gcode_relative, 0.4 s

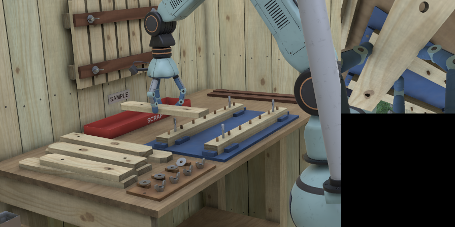R 461 -94 119, 0 2 -100, -12 -99 -2, 65, tips 0 -48 147, 32 20 146, -31 20 146. Base. Camera -271 1234 467, 46 -86 -24, -89 -46 -6

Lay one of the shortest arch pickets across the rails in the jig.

G91 G1 X-44.1 Y-105.5 Z0.3 A0.2 B-0.1 C-0.2 S49.9
